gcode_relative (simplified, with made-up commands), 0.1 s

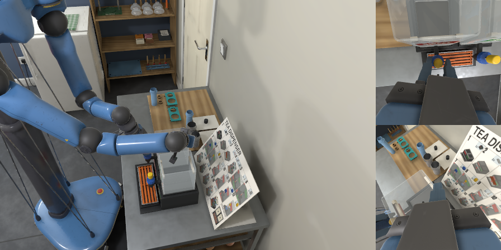R 692 2 268, 13 74 -66, 99 -16 1, 0. L 505 -32 192, 39 3 -92, 10 -99 1, 30. Base. Camera 785 -861 1194, -8 71 -70, 99 14 3

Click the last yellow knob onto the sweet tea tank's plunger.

T1 G91 G1 X0.0 Y0.2 Z1.0 A0.0 B0.0 C0.0 S0.1
T2 G91 G1 X0.1 Y0.3 Z1.3 A-0.1 B-0.1 C0.3 S35.6
